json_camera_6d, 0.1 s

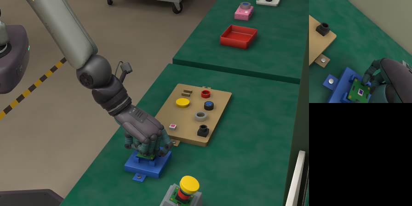R -15 120 1201, 3 84 54, 92 19 -34, 23, tips 16 21 107, 17 72 108, 6 45 63, -10 42 56, -22 42 51. Camera 1577, -3 -84 -54
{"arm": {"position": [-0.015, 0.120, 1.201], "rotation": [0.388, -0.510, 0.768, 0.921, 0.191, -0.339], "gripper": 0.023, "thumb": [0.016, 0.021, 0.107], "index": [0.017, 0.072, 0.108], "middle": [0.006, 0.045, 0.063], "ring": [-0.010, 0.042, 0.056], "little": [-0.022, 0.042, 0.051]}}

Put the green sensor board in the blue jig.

{"arm": {"position": [-0.015, 0.125, 1.203], "rotation": [0.388, -0.510, 0.767, 0.921, 0.190, -0.339], "gripper": 0.007, "thumb": [0.016, 0.028, 0.105], "index": [0.018, 0.064, 0.105], "middle": [0.006, 0.045, 0.063], "ring": [-0.011, 0.042, 0.057], "little": [-0.022, 0.042, 0.050]}}
